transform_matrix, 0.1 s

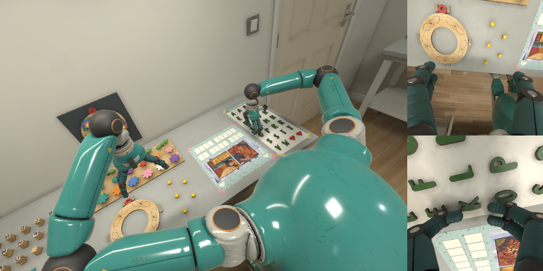R 482 -231 10, -1 -1 -100, -98 22 1, 36, tips 0 -27 129, 12 26 131, -12 26 131. L 385 338 235, 0 -1 -100, 0 -100 1, 126, tips 0 75 145, 12 -74 147, -12 -74 147. Base. Camera -43 298 717, 66 -30 -69, -55 -82 -17
right matrix: -0.221 -0.975 -0.010 0.482 -0.975 0.221 -0.008 -0.231 0.010 0.007 -1.000 0.010; gripper: 0.036; thumb: 0.000 -0.027 0.129; index: 0.012 0.026 0.131; middle: -0.012 0.026 0.131
left matrix: 1.000 -0.001 -0.002 0.385 -0.001 -1.000 -0.008 0.338 -0.002 0.008 -1.000 0.235; gripper: 0.126; thumb: 0.000 0.075 0.145; index: 0.012 -0.074 0.147; middle: -0.012 -0.074 0.147
base: 0.000 0.000 0.000

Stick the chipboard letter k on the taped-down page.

right matrix: -0.221 -0.975 -0.009 0.482 -0.975 0.221 -0.008 -0.231 0.010 0.007 -1.000 0.006
left matrix: 1.000 -0.001 -0.002 0.385 -0.001 -1.000 -0.008 0.339 -0.002 0.008 -1.000 0.235
